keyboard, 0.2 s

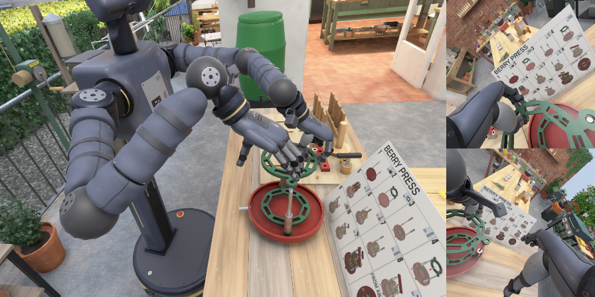R 60 359 414, 0 100 0, 96 0 -28, 96, tips 15 -12 123, 21 106 124, 4 106 125, -13 107 122, -28 104 102. L 213 484 572, -5 100 -1, -99 -5 14, 16, tips 16 -31 124, 23 -62 126, 5 -62 125, -10 -43 56, -22 -42 51. Base. Camera 745, -6 59 80, 100 10 0

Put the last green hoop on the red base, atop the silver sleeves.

L> d1 f3 x15 thumb -2 0 1
